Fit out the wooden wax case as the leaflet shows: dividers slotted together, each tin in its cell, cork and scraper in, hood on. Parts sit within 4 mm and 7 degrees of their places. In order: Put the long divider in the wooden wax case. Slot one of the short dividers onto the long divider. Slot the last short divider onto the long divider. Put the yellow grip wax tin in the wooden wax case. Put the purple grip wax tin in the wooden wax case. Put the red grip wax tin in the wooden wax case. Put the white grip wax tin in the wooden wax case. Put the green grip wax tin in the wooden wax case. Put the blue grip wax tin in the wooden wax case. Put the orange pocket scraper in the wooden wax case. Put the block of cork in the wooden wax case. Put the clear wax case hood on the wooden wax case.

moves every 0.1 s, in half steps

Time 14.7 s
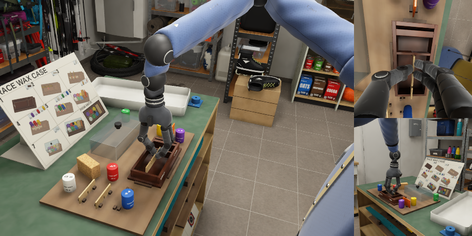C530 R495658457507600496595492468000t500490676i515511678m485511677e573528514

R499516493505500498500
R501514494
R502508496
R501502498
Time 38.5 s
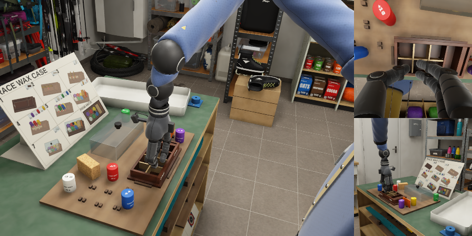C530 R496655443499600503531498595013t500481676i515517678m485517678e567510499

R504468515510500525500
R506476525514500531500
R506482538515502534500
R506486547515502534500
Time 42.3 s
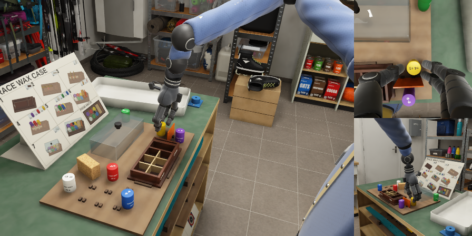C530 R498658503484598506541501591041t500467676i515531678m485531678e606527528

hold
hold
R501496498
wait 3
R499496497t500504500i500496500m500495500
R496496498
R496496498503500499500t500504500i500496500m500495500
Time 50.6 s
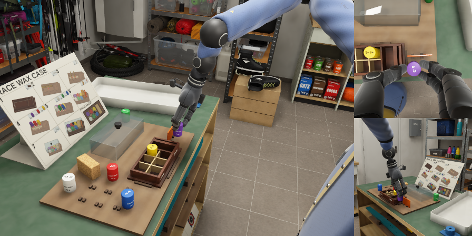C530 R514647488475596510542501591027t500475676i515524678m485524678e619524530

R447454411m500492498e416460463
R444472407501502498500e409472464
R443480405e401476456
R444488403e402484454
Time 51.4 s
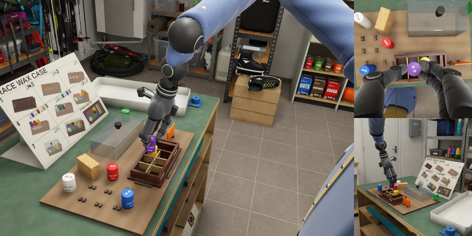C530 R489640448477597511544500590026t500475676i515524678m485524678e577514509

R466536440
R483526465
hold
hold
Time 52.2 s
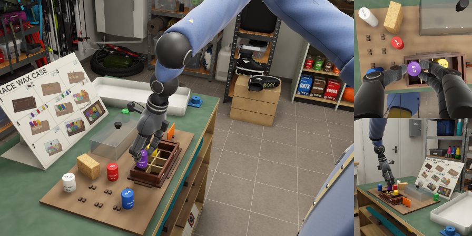C530 R485647440477597510544501590026t500475676i515524678m485524678e568519505

R501522498502500501500
R502526496
R502528496
R499522497
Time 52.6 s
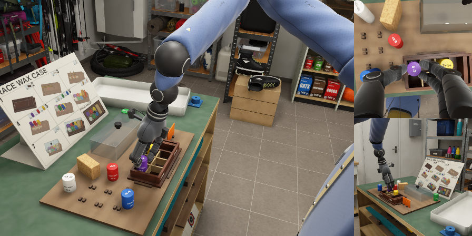C530 R485653440477597511544500590026t500475676i515524678m485524678e565523505

R501514498
R501506498
hold
hold
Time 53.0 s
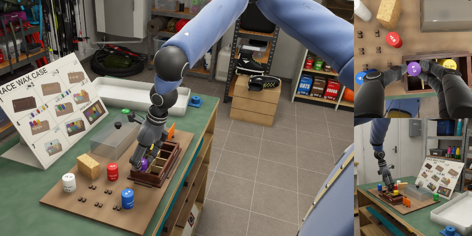C530 R485656440477597511544500590026t500475676i515524678m485524678e565524506

hold
R501496498501500498500t500505499i500495499m500496499
R501494498t500499500i500499500m500499500
Rt500498500i500502500m500502500
Rt500498500i500503500m500503500
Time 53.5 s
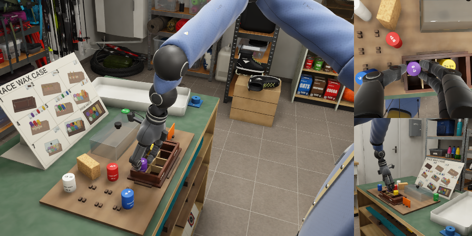C530 R485655440477597511544500590029t500473676i515525678m485524678e564524505

Rt500497500i500504500m500504500
R500494496t500495500i500505500m500506500
R500480496e507484499
R495462496500502500500
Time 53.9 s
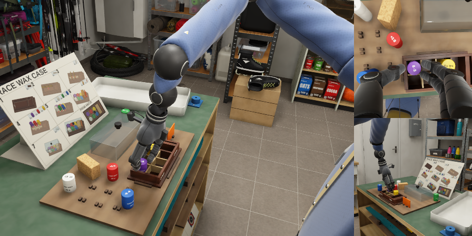C530 R485654440477597511544500590039t500469676i515530678m485530678e565522505

R473454492500508500500
R445458485500516500500t500499500
R422476479500524500500
R410492475502528501500
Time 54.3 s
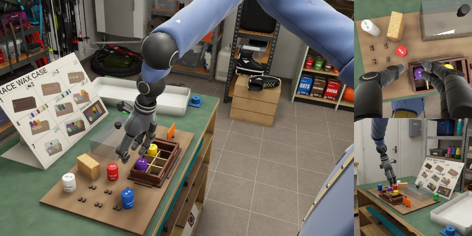C530 R475646438479597513553500585041t500467676i515531678m485531678e559519498

R419510479501524503500
R441520483501518503500
R470516493
hold
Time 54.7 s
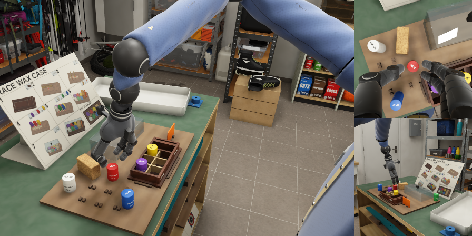C530 R462649435480597516564500577042t500467676i515531678m485531678e549523490

hold
hold
R500516496
R500536496499502502500
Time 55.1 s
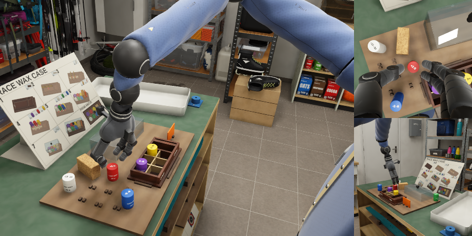C530 R462650435480597516564500577042t500467676i515531678m485531678e548523490

R503540495e491526505
R504530495
R505514494
hold
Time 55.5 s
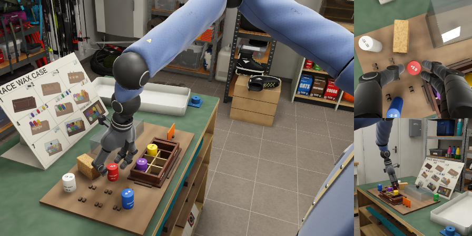C530 R462657434479596516565501576042t500467676i515531678m485531678e547527491

hold
hold
R497498501t500504500i500495500m500495500
R495498502501498498500
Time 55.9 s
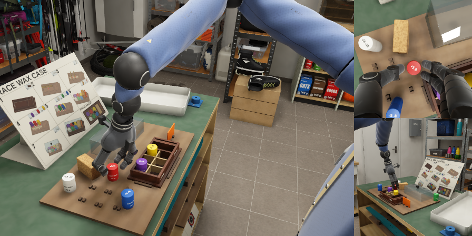C530 R462657435479596516565501576038t500469676i515529678m485529678e547527491

Rt500505500i500495500m500495500
R498498499t500504500i500495500m500495500
Rt500504500i500495500m500495500
R501494498t500504500i500495500m500495500
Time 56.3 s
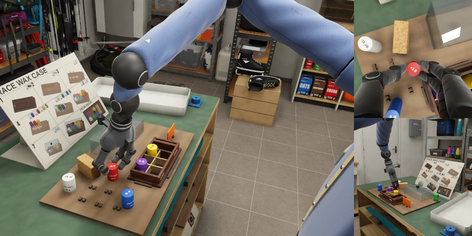C530 R462657435480597516564501577029t500473677i515524679m485524678e547527490

R504474497502502501500t500501499i500498499m500498499
R504452500502506501500t500506498i500496498m500496498
R515442505500518500500t500511496i500493497m500493497
R525446512500530500500t500512496i500492497m500492497e517470501
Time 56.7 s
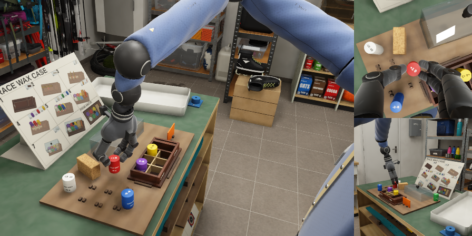C530 R464648436481596518571501571027t500474676i515523678m485523678e549523490

R530456516500536500500m500492498e516458490
R530468516501538498500i500492498m500491498e510450478
R529476514501536498500e509460482
R531480515501536498500e508462484
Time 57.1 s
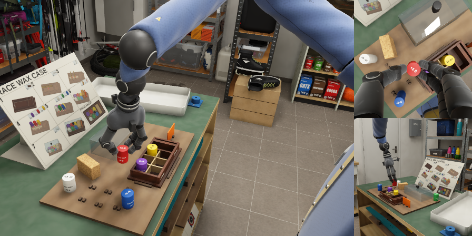C530 R469642440485596522585501552026t500474676i515523678m485523678e552513488

R532484517501538498500e509462482
R529484518501538498500e510472489
R530486516501538498500e508492502
R532486517500538500500e510496507
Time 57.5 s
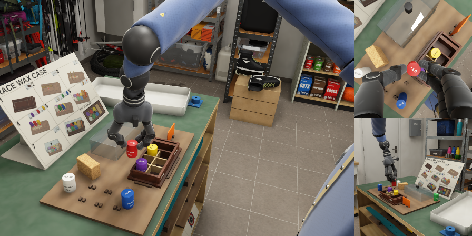C530 R476640444492596525596501527026t500474676i515523678m485523678e555507486

R530490516500538500500e510484498
R532492517499538497500e508474488
R531494515499536497500e507482494
R529494514500536500500
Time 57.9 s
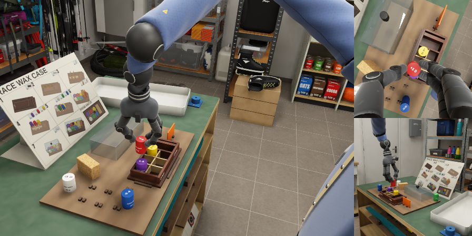C530 R484638448500597525600501497026t500474676i515523678m485523678e557502485

R528502515500532500500
R523506513501526498500
R513506506501516498500
R503500499
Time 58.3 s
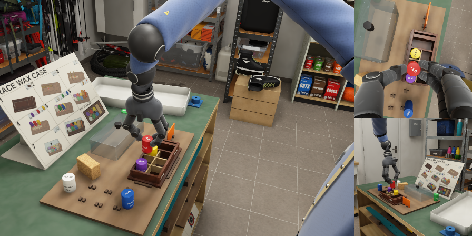C530 R487640451505597525598500481026t500474676i515523678m485523678e558504488

hold
hold
R501516498498500499500
R503532499496500500500
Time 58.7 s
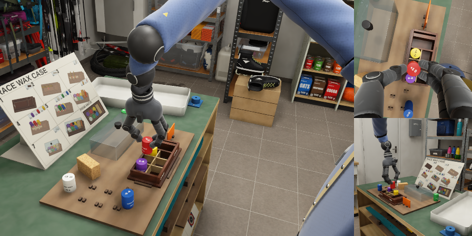C530 R487642451505597524598500480026t500474676i515523678m485523678e558505488

R502538501496502500500
R501532498
R499524497497500501500
R500522496e496516505
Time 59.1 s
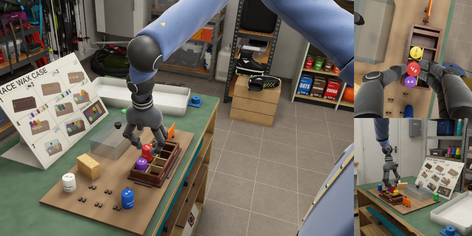C530 R487649451505597522598500480026t500474676i515523678m485523678e557511491

R502524496
R502528496
R501524498
R500516500
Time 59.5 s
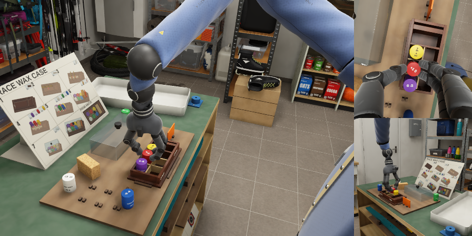C530 R488654451505598522598500480026t500474676i515523678m485523678e555514491

R501506498
hold
R500498496
hold
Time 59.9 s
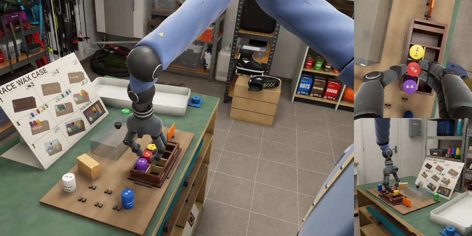C530 R487655451505598522598500480026t500474676i515523678m485523678e555515491

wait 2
R501496498t500505499i500496499m500495499
R501494498t500499500i500499500m500499500
Rt500498500i500502500m500501500
Rt500498500i500503500m500503500
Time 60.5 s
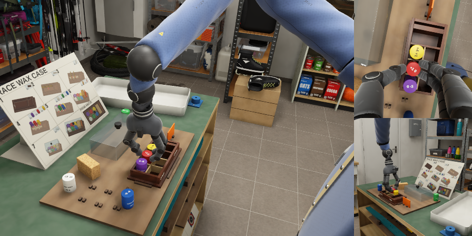C530 R487655451505598522598500480029t500472676i515523678m485524679e555515491

Rt500497500i500504500m500504500
R502494496t500495500i500507500m500507500
R502478496502500501500
R500460496503498504500t500498500
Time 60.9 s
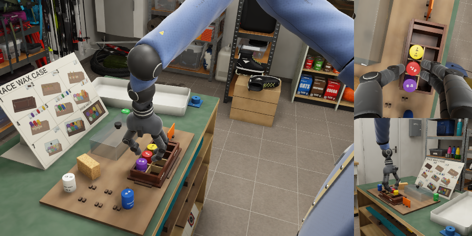C530 R488654451505597522598500480040t500468676i515530678m485530679e555514491

R491456491505494513500
R480462486505488522500
R470474479507480528500
R464480474510476527500
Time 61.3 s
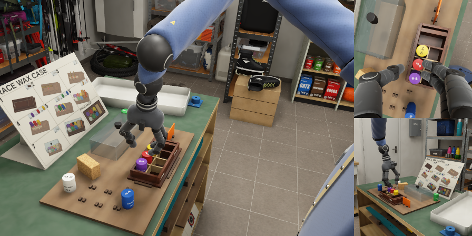C530 R483646449489596525598514489042t500467676i515531678m485532679e559508492

R459484470511472523500e493486486
R454486467512470521500e489488481
R449488467512470517500e483494479
R447492466513468515500e479502479
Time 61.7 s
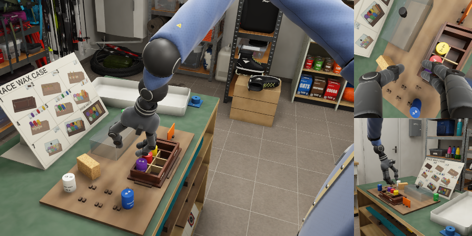C530 R473643443470591529595528511042t500467676i515531678m485532679e557505487

R445492467515468511500e475502477
R444494465514466509500e473506474
R442496464514466504500e473506474
R442498464513466500500
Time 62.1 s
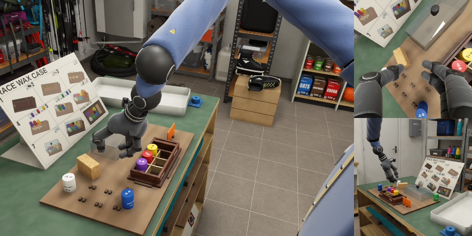C530 R461642437458586529588531536042t500467676i515531678m485532679e551505480

R437498464513466495500
R439500465512466493500
R441502466509466491500
R445504467508466488500
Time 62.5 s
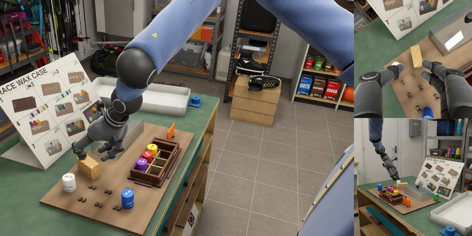C530 R448643430457586526578522559042t500467676i515531678m485532679e545507473

R445504467506468483500e471512468
R447506471505470480500e469512463
R449508472502472477500
R456512475499476475500
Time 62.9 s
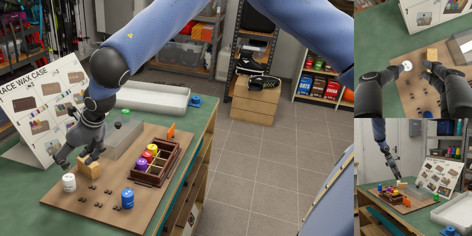C530 R438645424463590521566510574042t500467676i515531678m485532679e538509465

R465516481497482474500
R476520486496486476500
R488514492498492486500
hold
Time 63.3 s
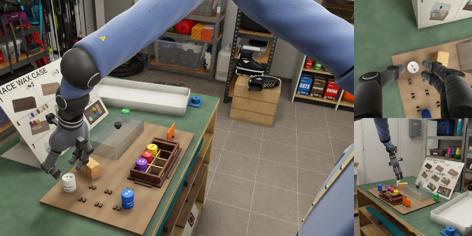C530 R431649421478596515558501582042t500467676i515531678m485532679e532514459

hold
hold
R502516496
R502536496497500501500
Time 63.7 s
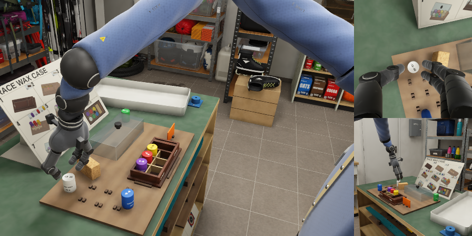C530 R432650421478596515557501582042t500467676i515531678m485532679e531514459

R503540495
R504530495
R504514495
hold
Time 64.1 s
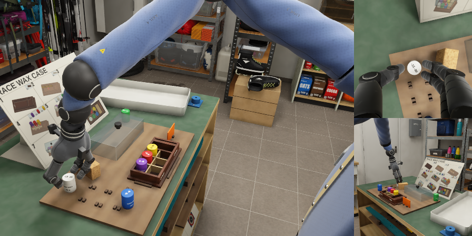C530 R432657420478597514557502582042t500467676i515531678m485532679e530519461

hold
hold
hold
hold
R500498500503502499500t500504500i500495500m500494499
